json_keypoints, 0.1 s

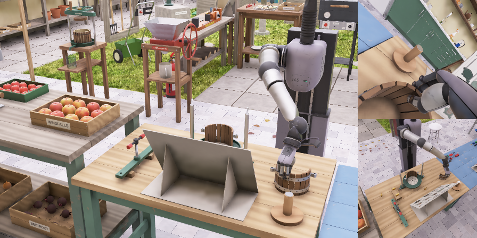R 635 69 78, 0 0 -100, 98 -21 0, 3, tips 13 31 103, 22 46 105, 5 46 104, -8 34 53. Base. Camera 2060 315 938, -82 -40 -40, -43 90 -2
{"arm": {"points": [634.7, 69.0, 197.9, 623.7, 71.7, 77.9, 645.9, 66.8, 77.9], "thumb": [13.1, 30.5, 103.3], "index": [21.6, 45.5, 104.7], "middle": [5.0, 46.1, 104.3], "ring": [-8.5, 33.7, 52.7]}, "base": [0.0, 0.0, 0.000]}

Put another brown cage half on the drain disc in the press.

{"arm": {"points": [634.3, 68.3, 200.5, 624.6, 70.8, 80.5, 644.2, 66.5, 80.5], "thumb": [17.8, 61.8, 85.2], "index": [16.2, 28.8, 96.8], "middle": [4.1, 30.8, 95.0], "ring": [-8.5, 33.7, 51.6]}, "base": [-0.1, -0.1, 0.000]}
